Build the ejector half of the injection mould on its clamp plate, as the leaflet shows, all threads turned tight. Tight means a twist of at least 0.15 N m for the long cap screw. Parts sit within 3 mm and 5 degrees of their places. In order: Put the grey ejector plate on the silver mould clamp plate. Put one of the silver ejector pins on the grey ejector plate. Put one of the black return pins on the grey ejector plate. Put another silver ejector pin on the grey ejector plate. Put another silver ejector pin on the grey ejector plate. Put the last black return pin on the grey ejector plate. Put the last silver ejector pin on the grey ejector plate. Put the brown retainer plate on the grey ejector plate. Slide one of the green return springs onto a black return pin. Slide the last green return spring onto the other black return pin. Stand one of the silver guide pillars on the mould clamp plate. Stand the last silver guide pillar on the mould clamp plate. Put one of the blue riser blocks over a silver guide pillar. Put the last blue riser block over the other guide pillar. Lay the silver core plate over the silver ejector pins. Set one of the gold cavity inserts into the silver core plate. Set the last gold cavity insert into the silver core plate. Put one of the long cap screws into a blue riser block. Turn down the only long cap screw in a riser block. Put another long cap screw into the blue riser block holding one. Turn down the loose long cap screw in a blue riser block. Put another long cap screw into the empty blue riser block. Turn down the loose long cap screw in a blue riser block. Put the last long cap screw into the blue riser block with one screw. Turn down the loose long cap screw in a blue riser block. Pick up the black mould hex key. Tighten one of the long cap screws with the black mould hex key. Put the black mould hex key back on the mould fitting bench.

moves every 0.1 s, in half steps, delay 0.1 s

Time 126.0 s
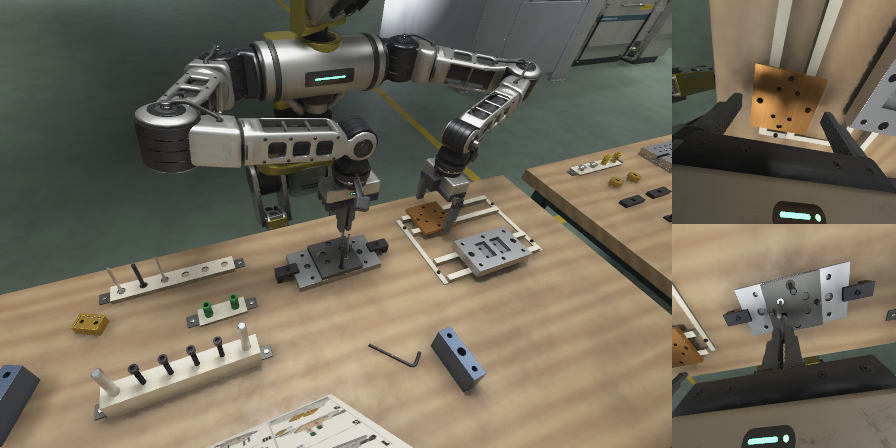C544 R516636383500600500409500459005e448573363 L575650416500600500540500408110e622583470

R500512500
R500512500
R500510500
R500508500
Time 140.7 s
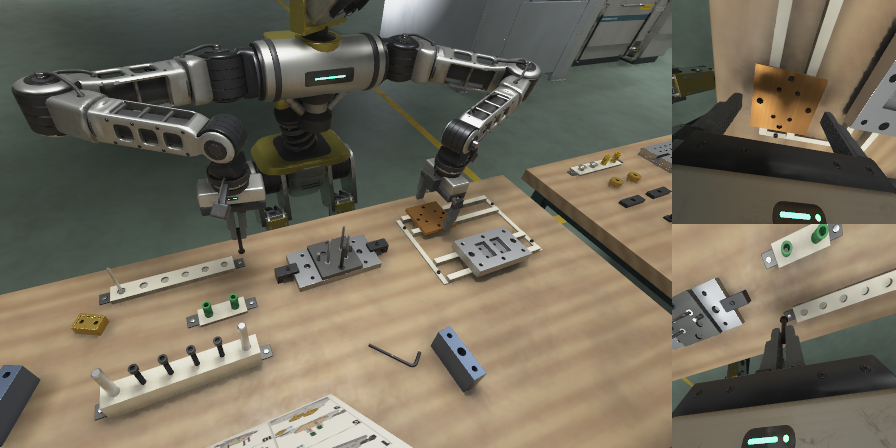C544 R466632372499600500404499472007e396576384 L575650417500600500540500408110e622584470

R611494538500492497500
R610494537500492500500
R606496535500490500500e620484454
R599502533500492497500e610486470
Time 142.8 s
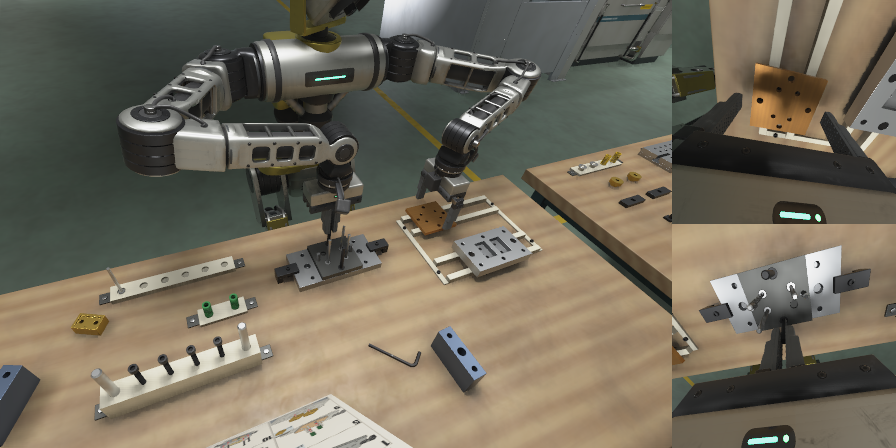C544 R509641386500600500408500460007e442575363 L575650416500600500540500408110e622583470

hold
R499500498501500502510
R499500498501500502508
R500500500500500500500
hold
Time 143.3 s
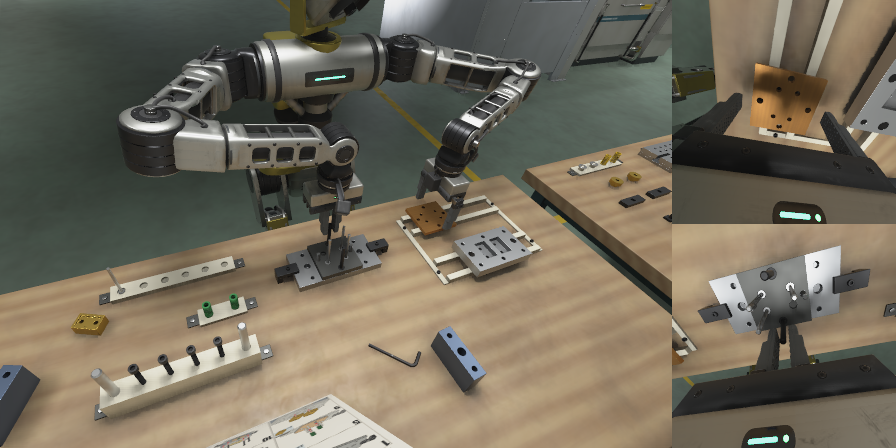C544 R509641386500600500408500460015e442575363 L575650416500600500540500408110e622583470

R500492500
R500476500
R496460498
R485448494500502500500
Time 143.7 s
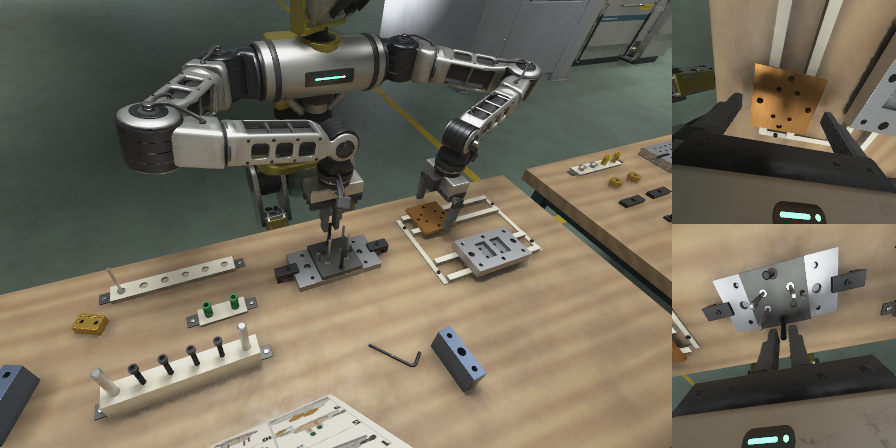C544 R509637386500600500408500460015e441574363 L575650416500600500540500408110e622583470

R464448488500506500500
R438460478500510500500
R413476470500512500500e399492525
R396490464501516502500e381502538
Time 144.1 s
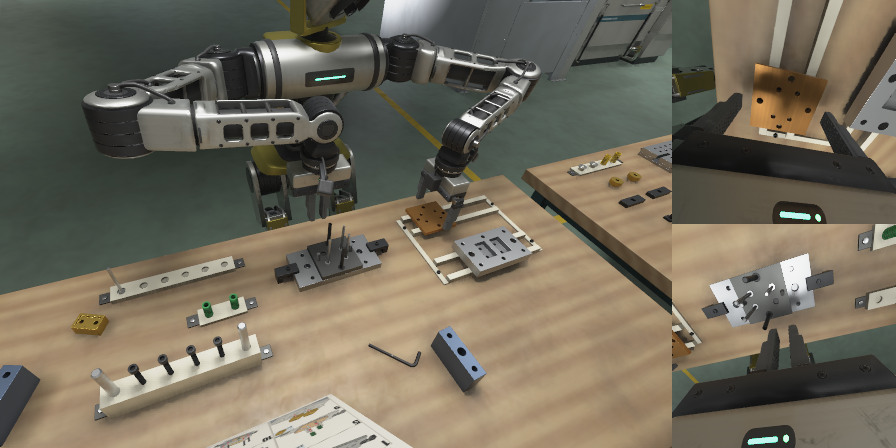C544 R499628383500600500406500465015e432570365 L575650416500600500540500408110e622583470

R389496462500516500500e380512552
R387500460500516500500
R386500459500518500500
R385500460500518503500
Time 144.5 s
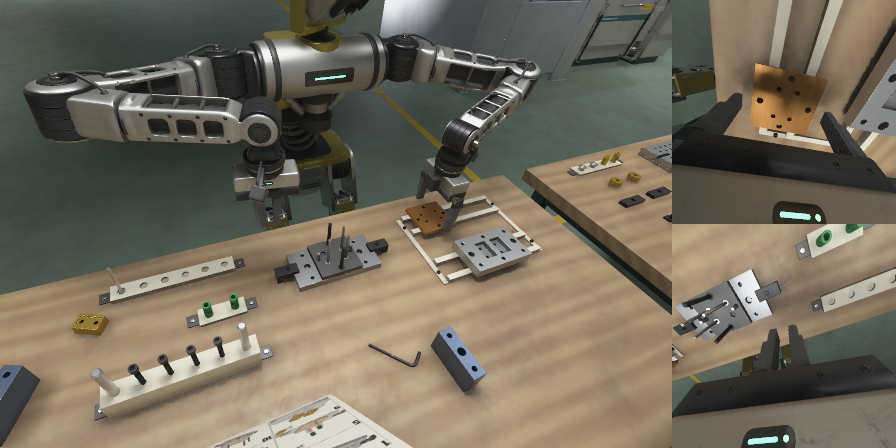C544 R473627374501600500402501478015e400573380 L575650416500600500540500408110e622583470

R385498460500516503500
R386498459501516502500
R386500459500518500500
R386500459498518501500
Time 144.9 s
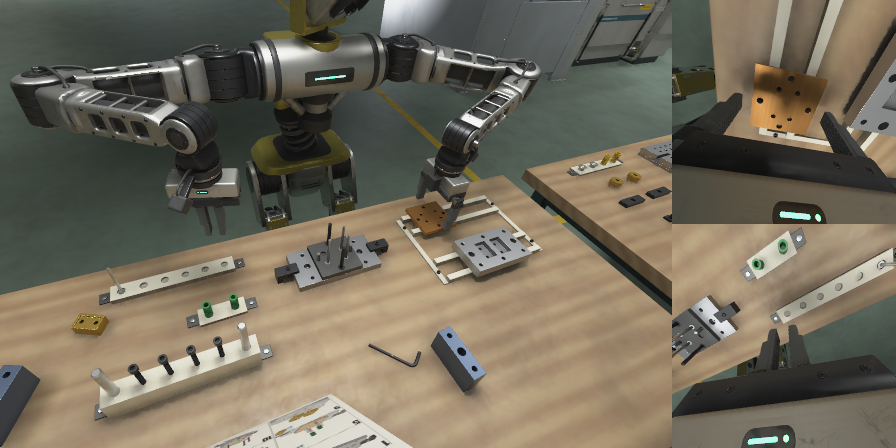C544 R448627365501600500400501490015e384579398 L575650416500600500540500408110e622583470

R385498460500518503500
R386498459500516503500
R387502460500516503500e482518551
R393506461498516501500e486518540
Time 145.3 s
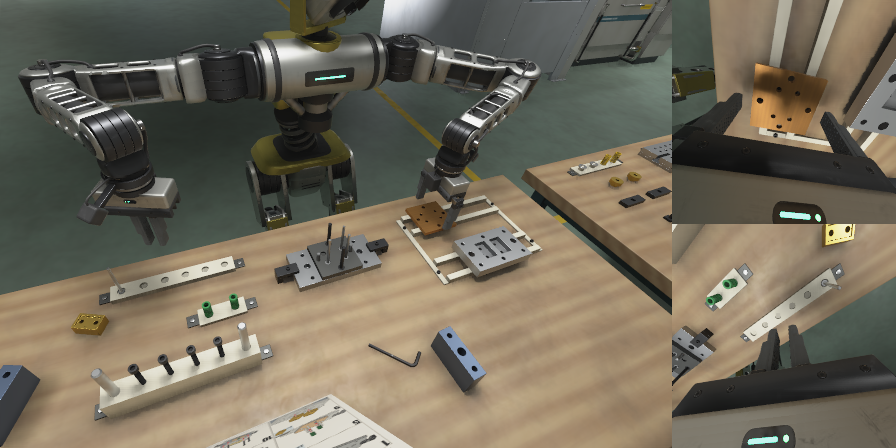C544 R424626357500600500400500503015e378583412 L575650416500600500540500408110e622583470

R407514465498514501500
R427528474500512500500
R453534484
R477532491500504503500
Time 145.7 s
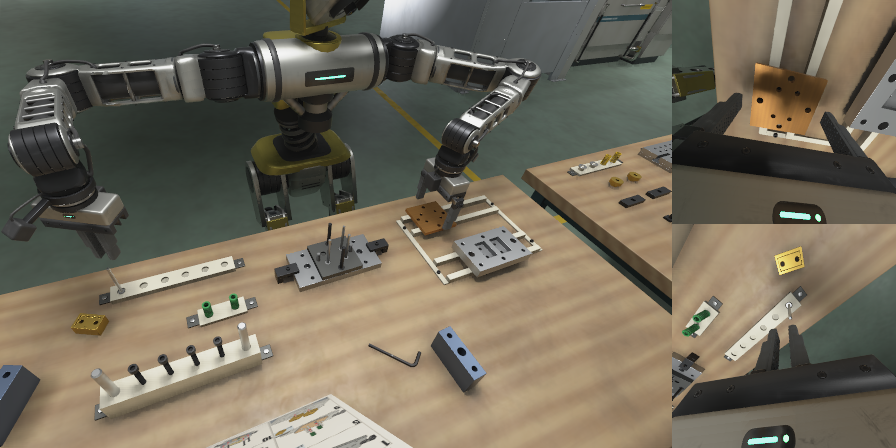C544 R408631352501600500401501511015e376584417 L575650416500600500540500408110e622583470

R492522496
R499510498
hold
hold
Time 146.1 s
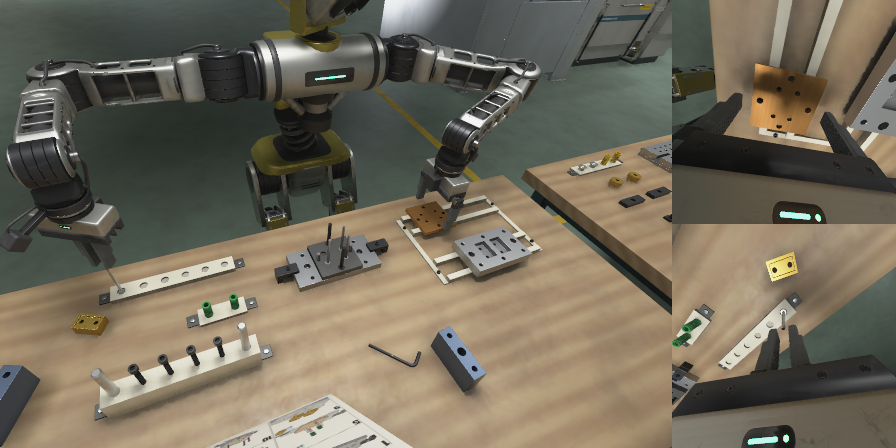C544 R407634352500600500401500512015e376584417 L575650416500600500540500408110e622583470

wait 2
R502512499
R501522502
R500530500
R500532500499500498500
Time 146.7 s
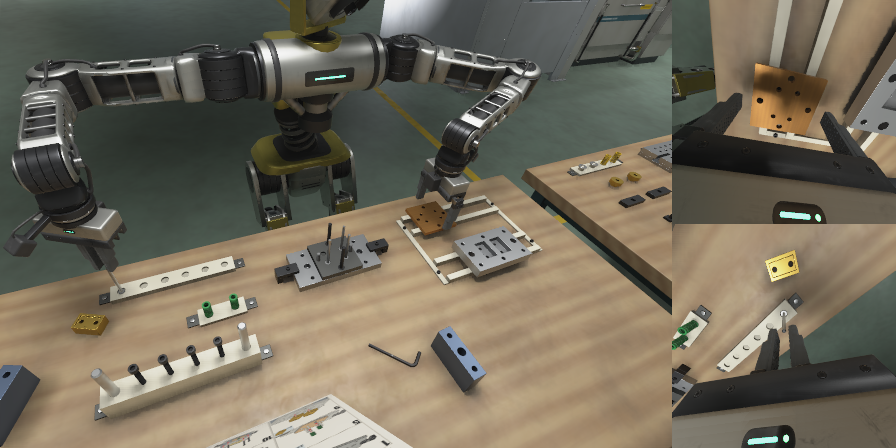C544 R407638352500600500401500512015e376584417 L575650416500600500540500408110e622583470

R500528500
R500520500
R500512500
R500504500500500500485
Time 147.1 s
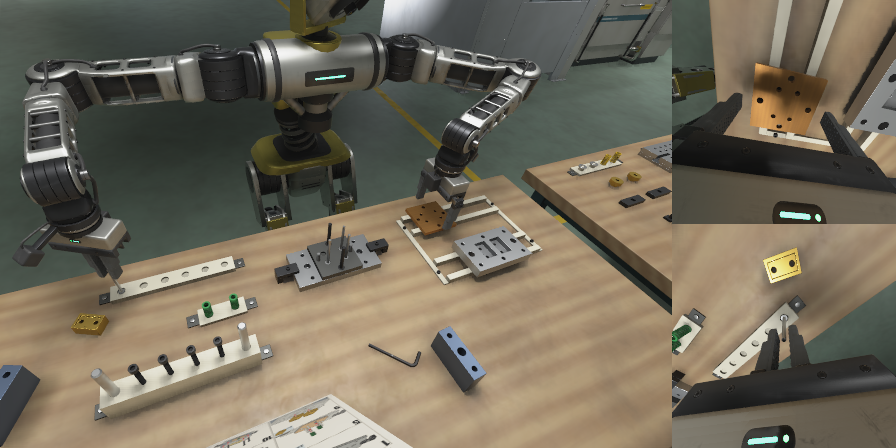C544 R407643352500600500401500512015e376584417 L575650416500600500540500408110e622583470

hold
hold
R500500500
R500498500
R503484500
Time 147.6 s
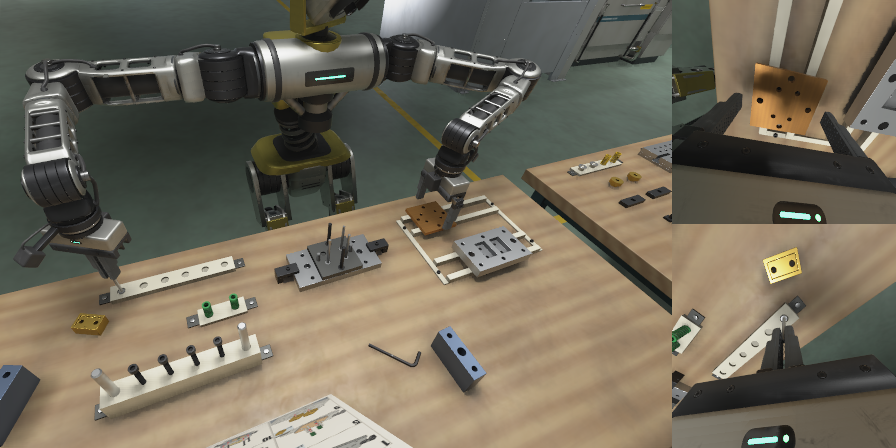C544 R407643352500600500401500512005e376584417 L575650416500600500540500408110e622583470

R510468502
R529458510
R553458514e506504485
R580466522e510502471
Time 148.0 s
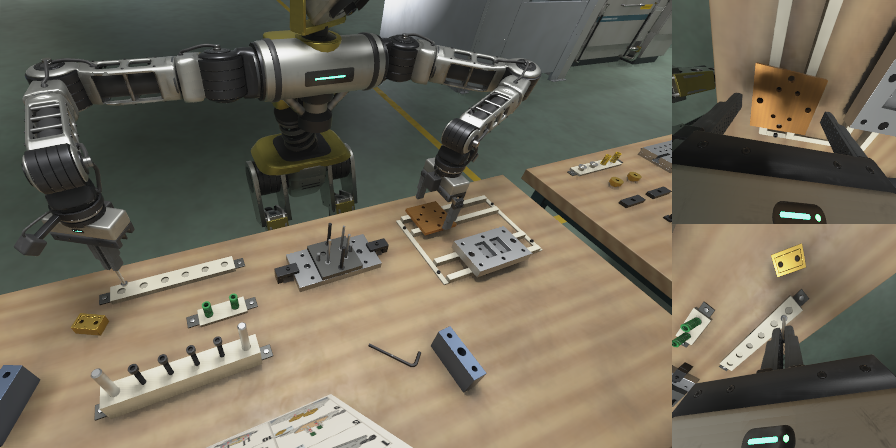C544 R411636353500600499401500512005e376584417 L575650416500600500540500408110e622583470

R602480527
R613488531
R616492532
R617494533
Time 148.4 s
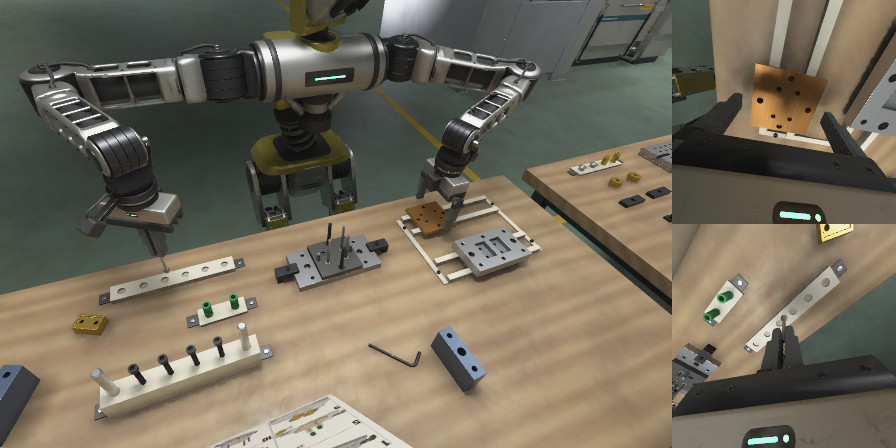C544 R433632359500600500401500512005e379582409 L575650416500600500540500408110e622583470

R616494534
R616494534
R617492533e570470415
R617492533
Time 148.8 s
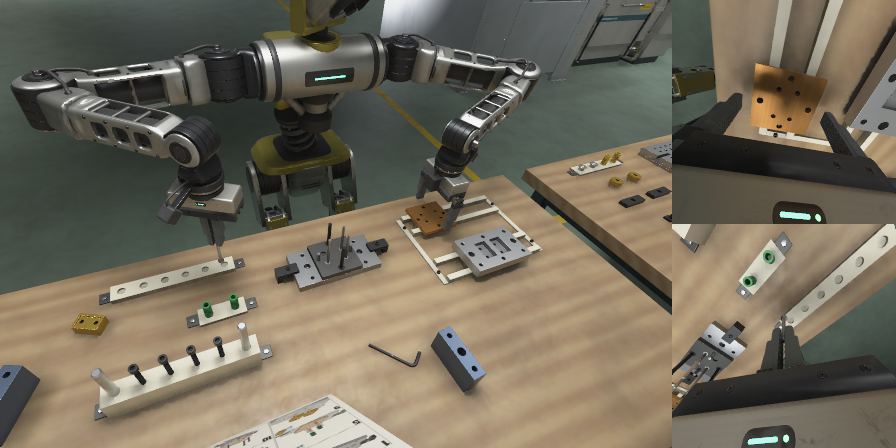C544 R461630366500600500401500512005e392577387 L575650416500600500540500408110e622583470

R617492533
R617494533502498499500
R616494532
R613496531e615474448
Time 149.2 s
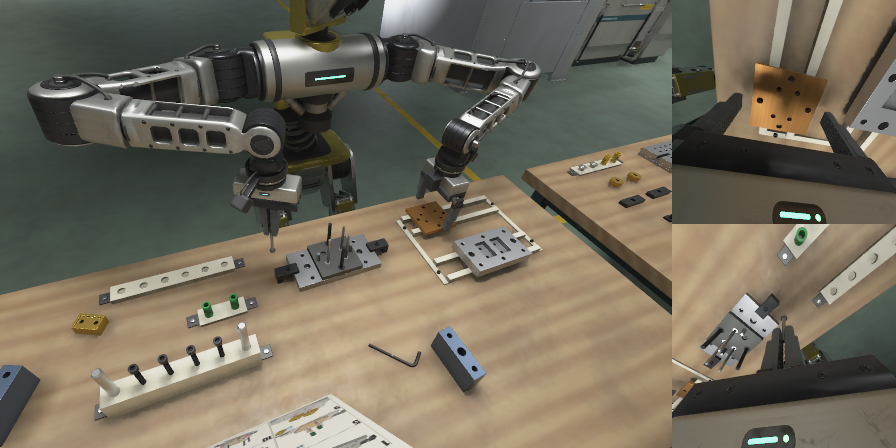C544 R486629373500600500401500511005e414571371 L575650416500600500540500408110e622583470

R606502529
R586514523
R562528516
R536532509
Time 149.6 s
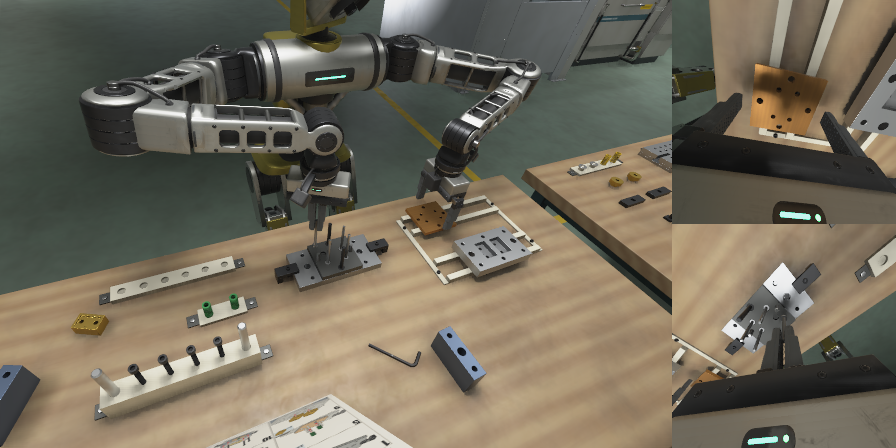C544 R503631378500600500401500511005e431569365 L575650416500600500540500408110e622583470

R515528503
R503516500
hold
hold
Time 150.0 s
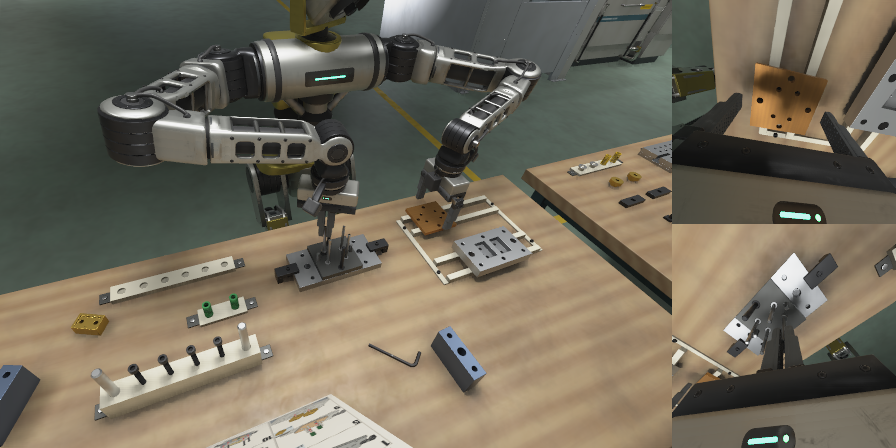C544 R506636379500600500401500511005e436572364 L575650416500600500540500408110e622583470

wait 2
R500504500
R500508500
R500512500
R500512500
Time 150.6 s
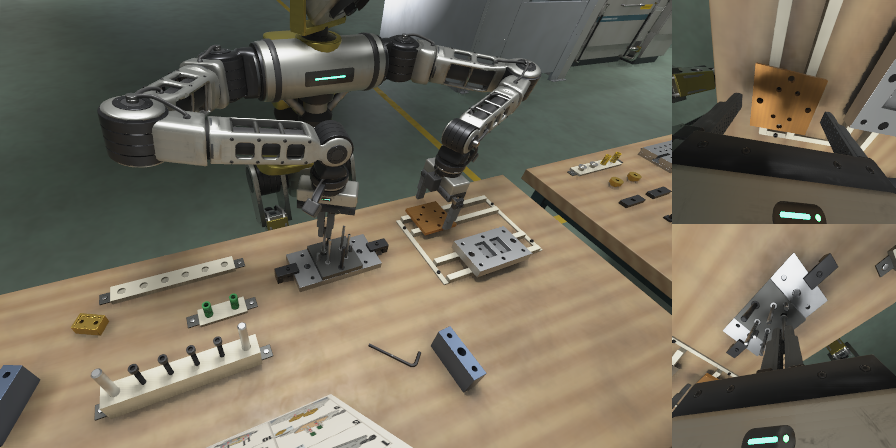C544 R506637379500600500401500511005e436572363 L575650416500600500540500408110e622583470

R500510500
R502508499
R500506500
hold
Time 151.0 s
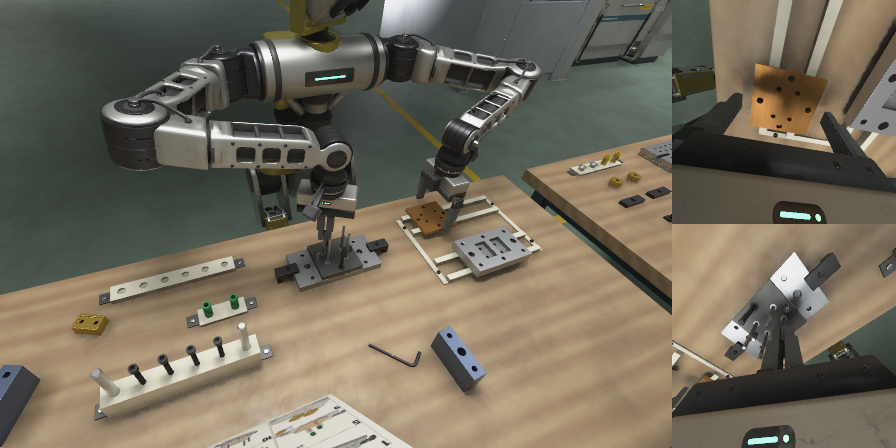C544 R506639379500600500401500511005e437573363 L575650416500600500540500408110e622583470

hold
hold
R500500500500500500510 L499510498
R500500500500500500508 L499520498
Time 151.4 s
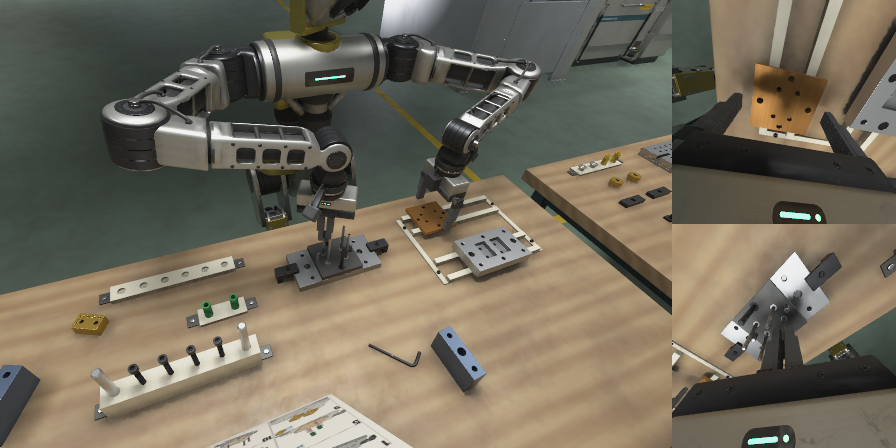C544 R506639379500600500401500511005e437573363 L575650416500600500540500408110e622584470

L499524498
L500520497
hold
R500498500 L500504500500502500460
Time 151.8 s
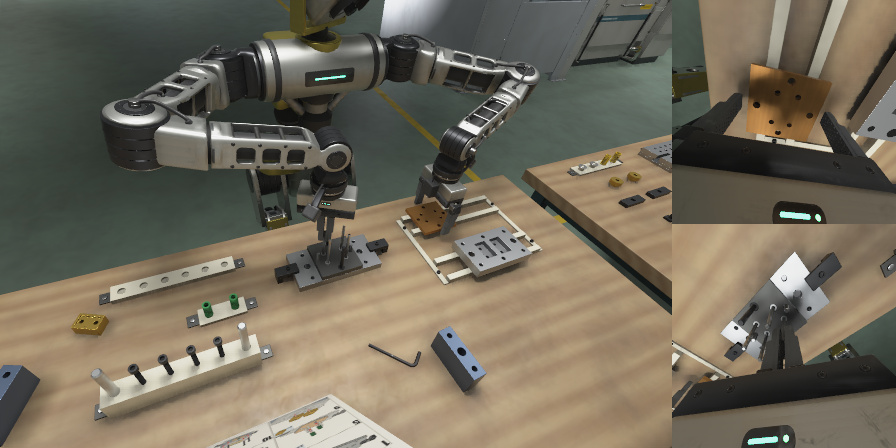C544 R506639379500600500401500511013e437573363 L575654416500600500540500408110e622585469

R500486500 L500500500500502500460
R499470498 L500500500500500500460
R495454491 L500500500500500500490
R489446483 L500500500500500500490
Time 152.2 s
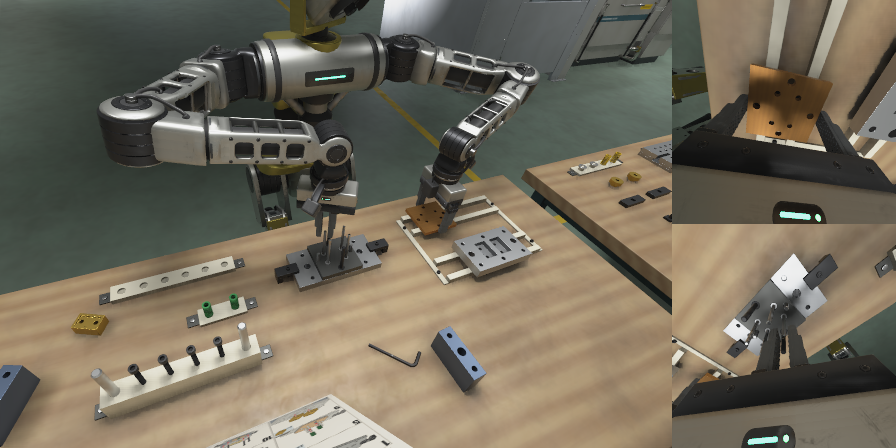C544 R506633378500600500401500511013e435571364 L575654416500600500539500408094e622585469

R477452462 L500500500500500500490
R462464441 L500498500
R448478421 L497484500
R441488409e444502517 L492466496
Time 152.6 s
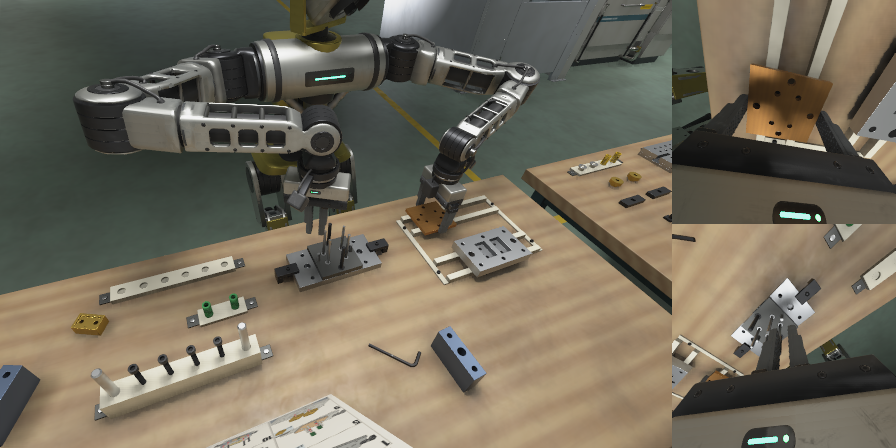C544 R498625367501600500401501511013e426569366 L575654416500600500539500408094e622585469

R437494404e450502518 L476448483e496474473
R437496404e459504516 L456438471
R436496403 L435442458
R434496404 L414450446
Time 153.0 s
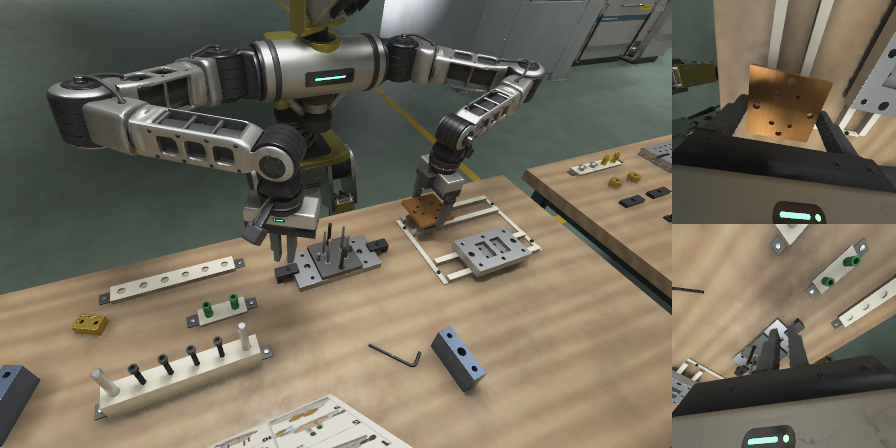C544 R485624346501600501401501511013e416570370 L566643411500600500539500408094e619580459

R438496408 L404458439
R445496413498500501500 L401460439
R453496427 L401462439e433480402
R462496441 L401460439e423476408
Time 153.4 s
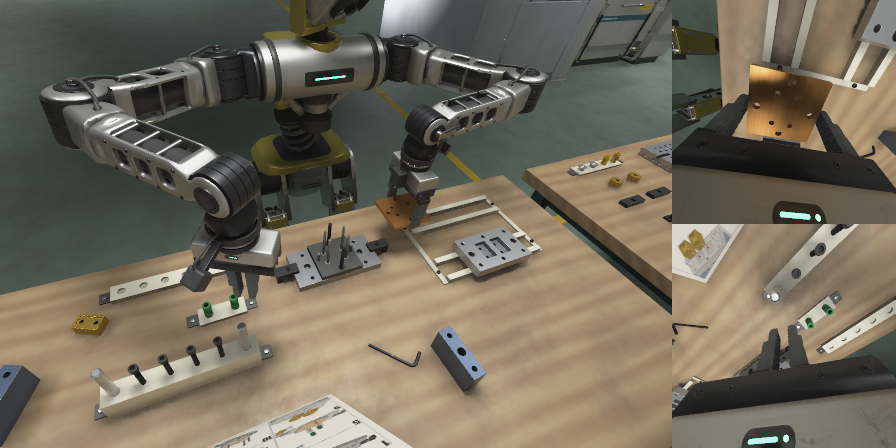C544 R473623328500600501401500511013e415571371 L546635398500600500539500408094e606577436

R473498460 L401460439498498501500e419474419
R483500475 L402462440e412480427
R493498488 L408466444e414484439
L414474449e418488451
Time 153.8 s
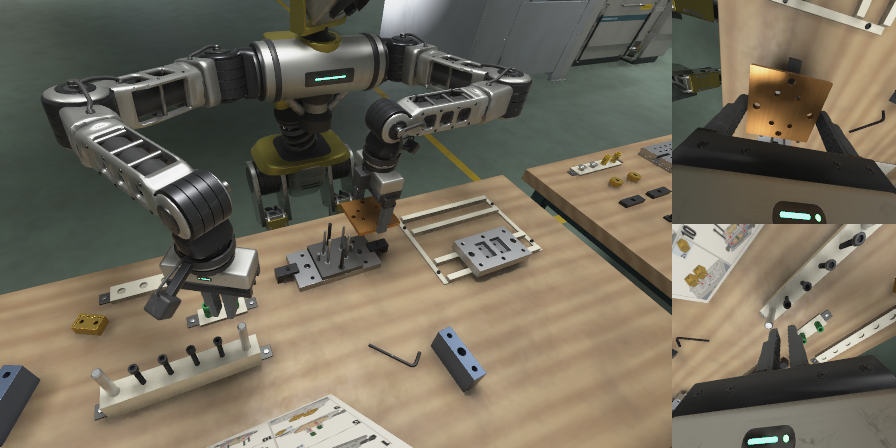C544 R469623322500600500401500511013e415571370 L527628387500600500540500408094e592573424

R500500500 L431492456e431496463
L449508466e449504475
L472520482e470510486
L488522492e486514493
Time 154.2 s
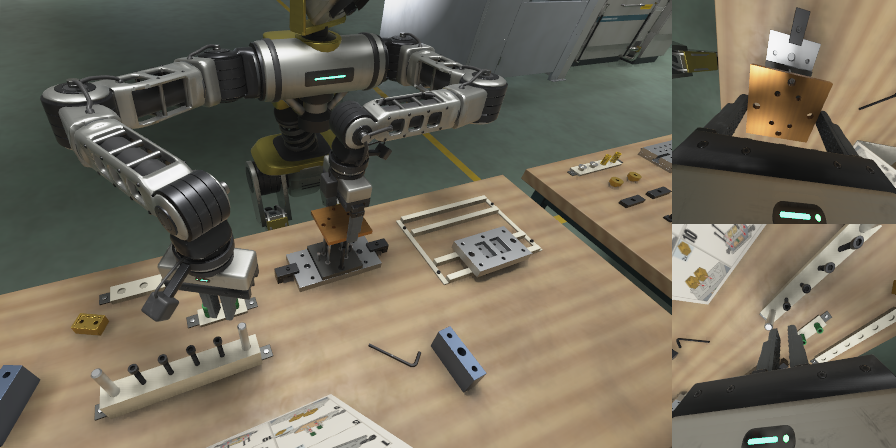C544 R468623322500600500401500511013e415571370 L513629378500600500540500408094e576573414

L499514498e499510498
R500498500
hold
hold
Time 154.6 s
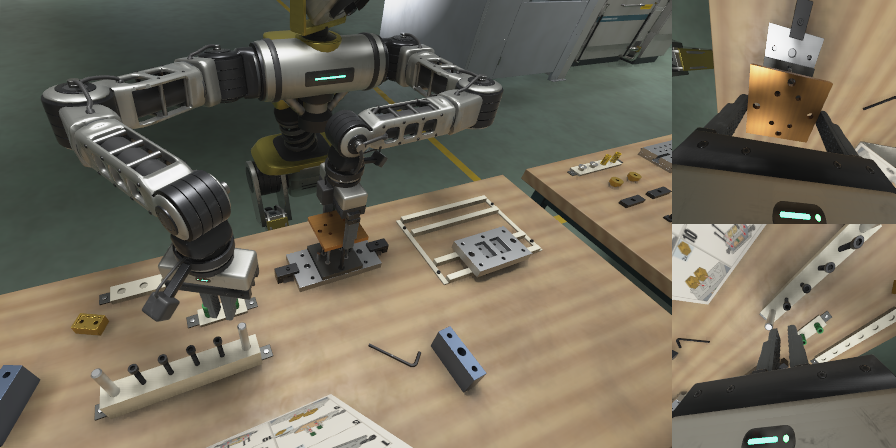C544 R468623322500600500401500511013e415571370 L513631378500600500540500408094e575575414

hold
L502500499
L502506499
L502508499500502500500
L500508500
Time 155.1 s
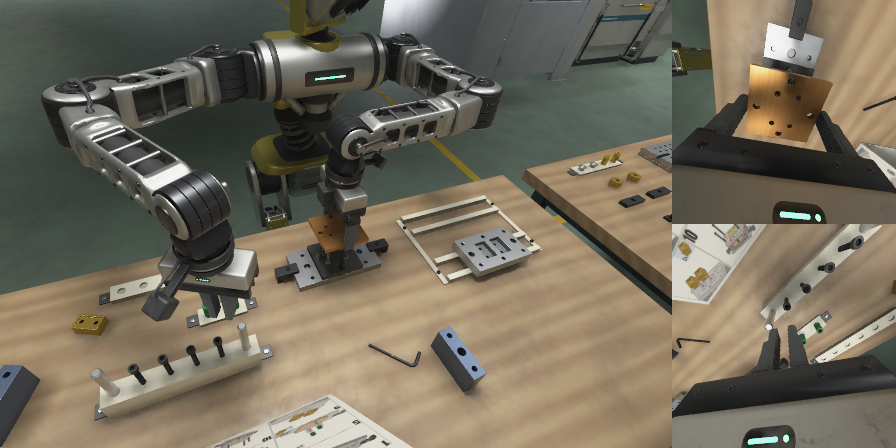C544 R468623322500600500401500511013e415571370 L513632378500600500539500408094e575575414

L500508500
L498506501
hold
hold
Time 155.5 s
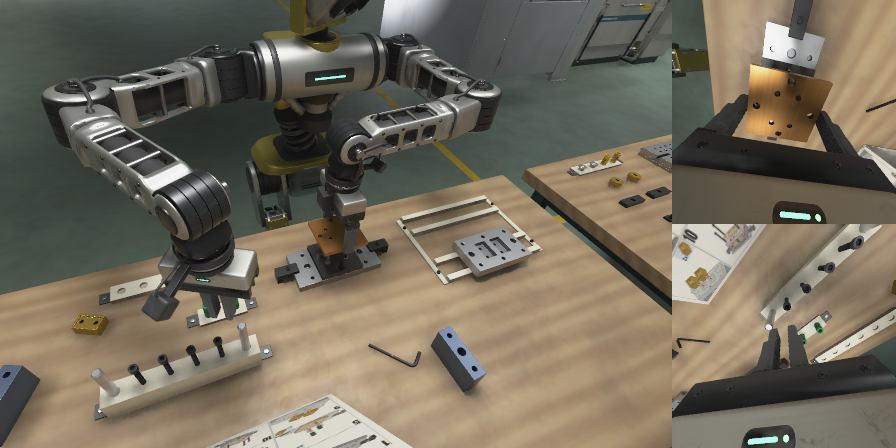C544 R468623322500600500401500511013e415571370 L513634378500600500539500408094e575576414

hold
L500506500
L500518500
L500532500
L500538500
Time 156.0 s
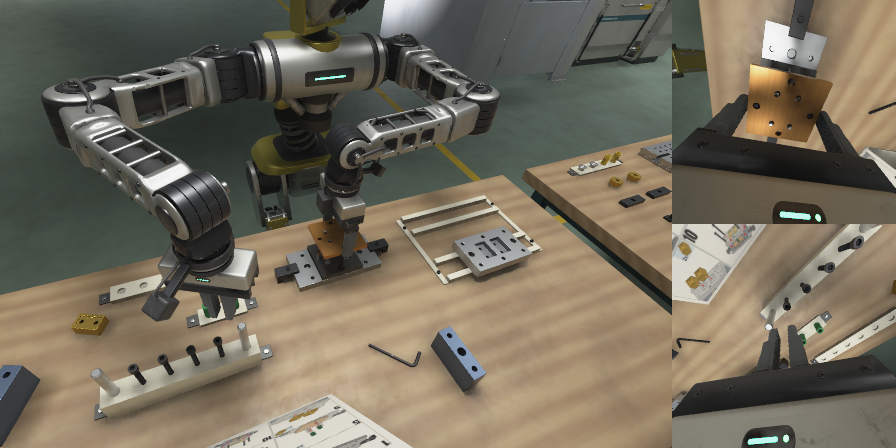C544 R468623322500600500401500511013e415571370 L513638378500600500539500408094e575579414

L501544502e500518500
L501544502e496516498
L500538500
L500528500
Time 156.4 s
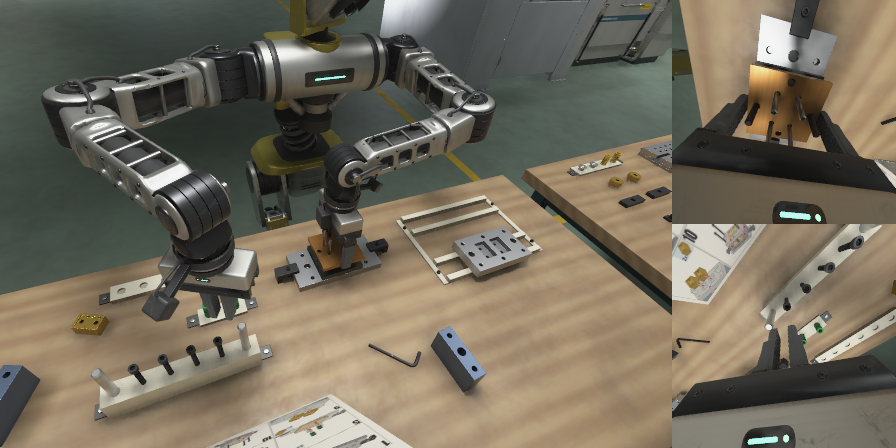C544 R468623322500600500401500511013e415572370 L513648378500600500539500408094e575583414

L500518500
L500510500
hold
L500500500
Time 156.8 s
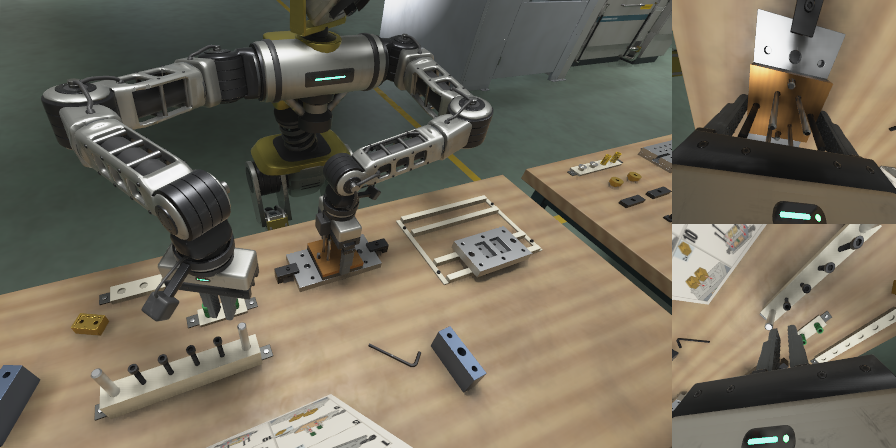C544 R468623322500600500401500511013e415571370 L513651378500600500539500408094e575585414

hold
hold
L500496500
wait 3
R497510513500492500515 L500500500500500500510
R494522528500484500500
R490534544500474500500
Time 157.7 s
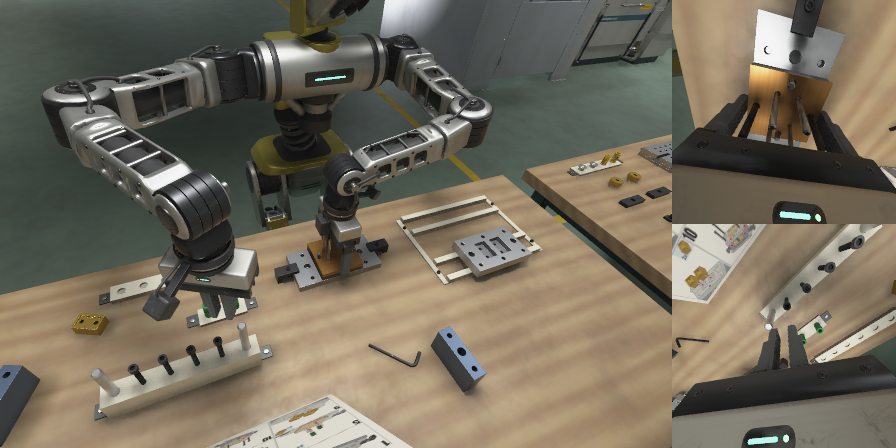C544 R468624324500600500400500507013e413572371 L513651378500600500539500408104e575585414

R488544559500464500500
R486556571500456500500
R484560575500454500500 L500498500
R486558565502460499500 L503486500
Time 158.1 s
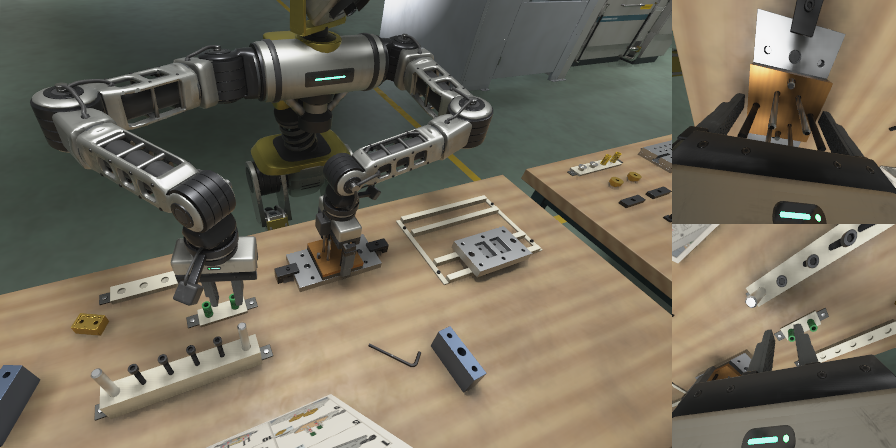C544 R466632335500600499401500484028e406576375 L513651378500600500539500408104e575585414

R489550550502468499500 L508470501
R494538531500482500500 L527456501
R497528515501492502500 L548448502
R501516504 L578452501
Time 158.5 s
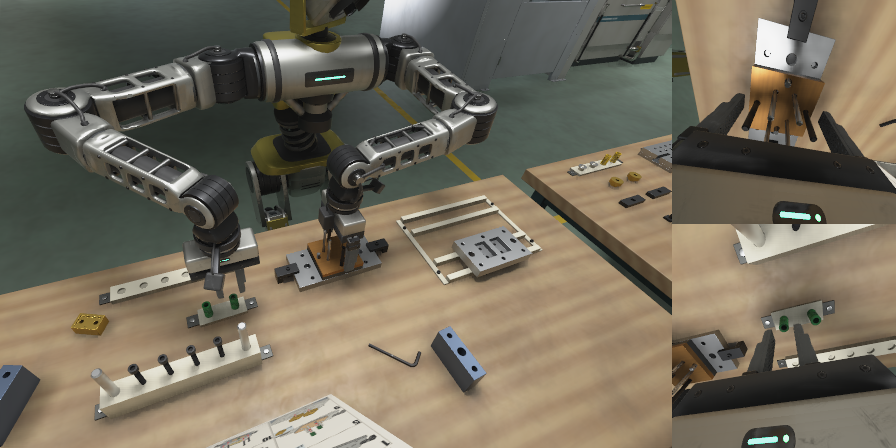C544 R464643346500600500408500461028e400579379 L515645378500600500539500408104e577582415

L602460502
R500500500 L615466502e579474552
L617470505e574480556
L616472503e564484556
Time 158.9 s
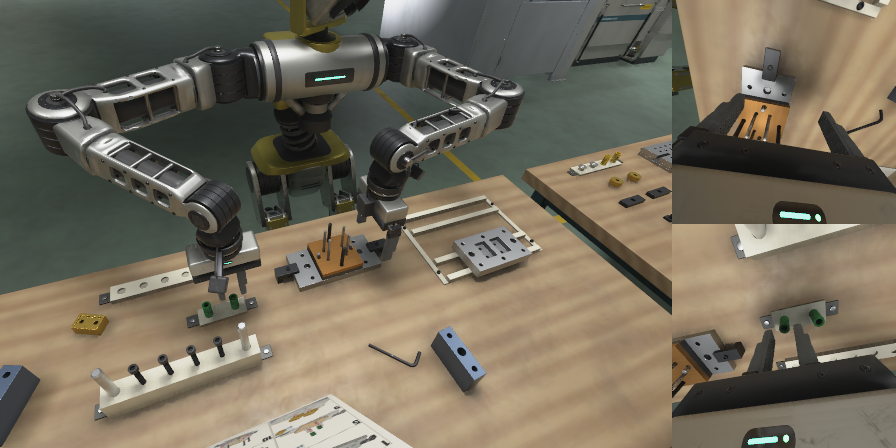C544 R464645346500600500408500460028e401580379 L535636378500600499539500408104e592577423

Re498498501 L618472502
L618470502
L618470502
L613474503
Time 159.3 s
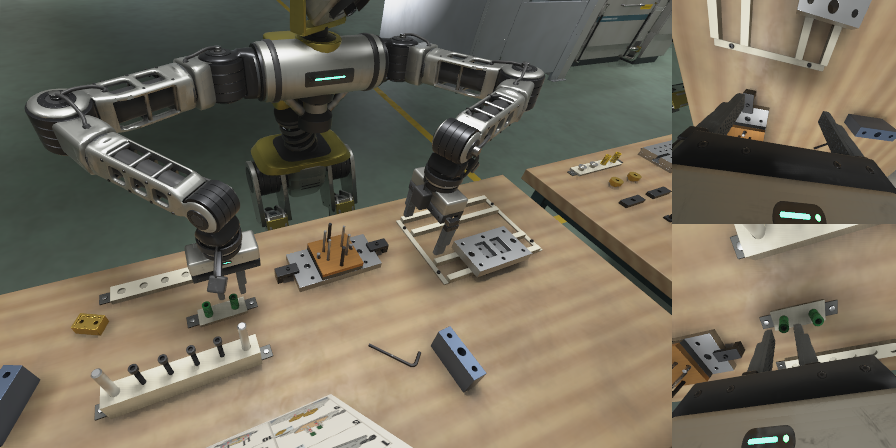C544 R464645346500600500408500460028e401579379 L563629379499600500539500408104e608573438

L608474502
L592476502
L575482503
L552488501
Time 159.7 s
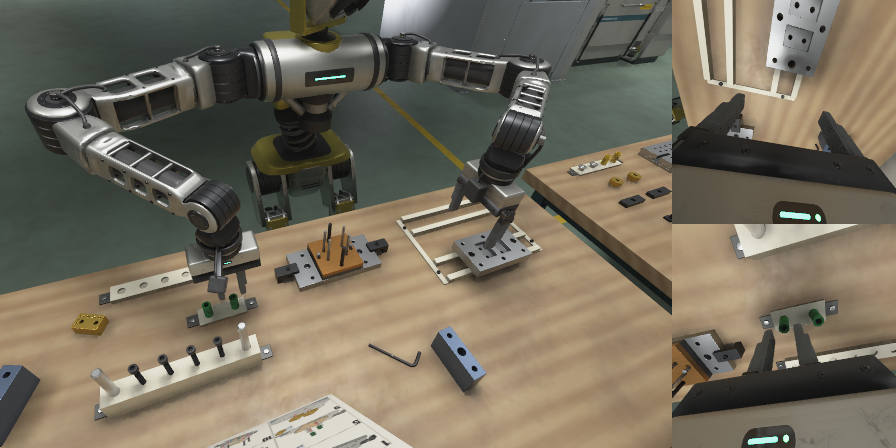C544 R464645346500600500408500460028e401580379 L585624379499600500539500408104e613573446

L534492501
L517496499
L504498499
hold
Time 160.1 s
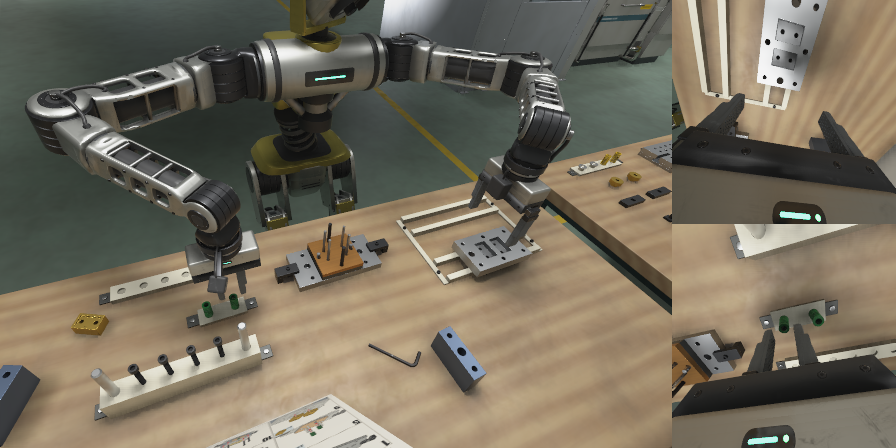C544 R464645346500600500408500460028e401580379 L591622379500600500539500408104e614573448

hold
hold
hold
R500510500
R500518500
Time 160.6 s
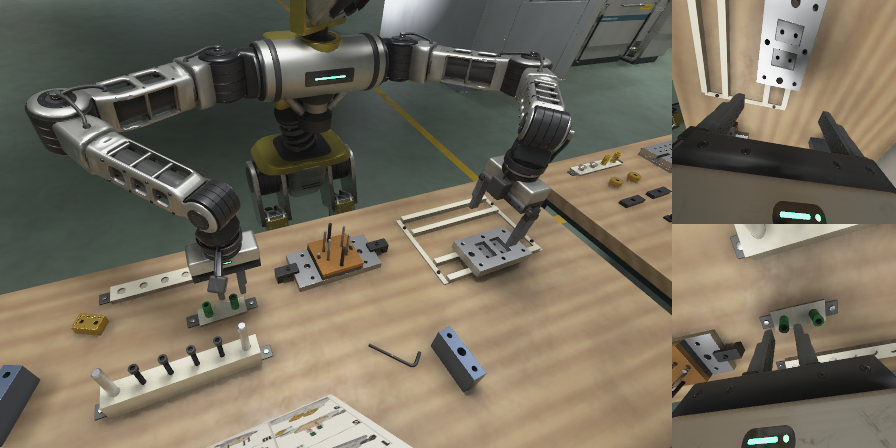C544 R464645346500600500408500460028e401580379 L591622379500600500539500408104e614573448

R500526500
R499526498
R499524498
R500516500
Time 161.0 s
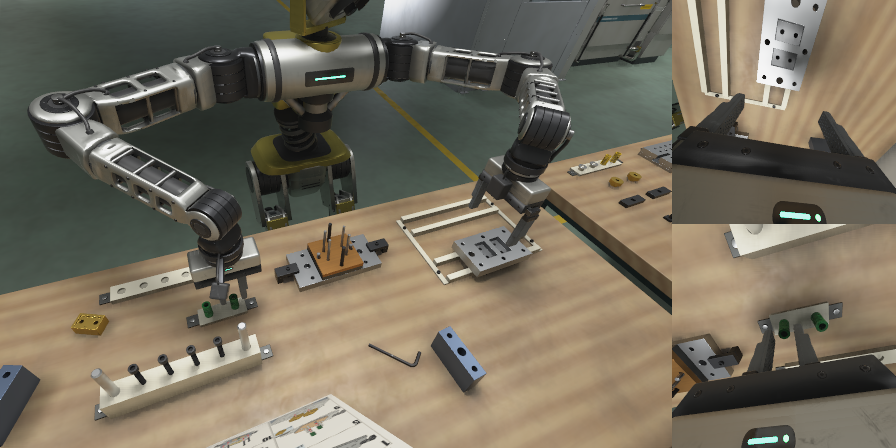C544 R464650346500600500408500460028e401581379 L591622379500600500539500408104e613573448

R500508500
R500504500499500498472
hold
R500500500500500500500
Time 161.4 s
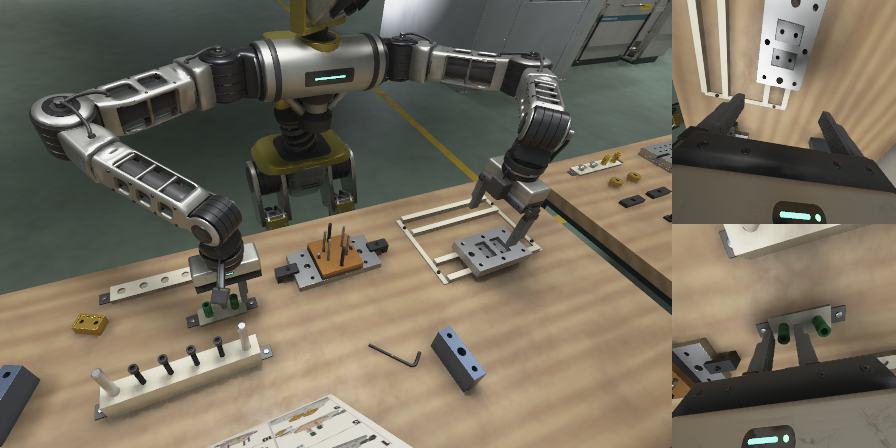C544 R464652346500600500408500460019e401582378 L591622379500600500539500408104e613573448

hold
R500496500
R500484500
R504468502
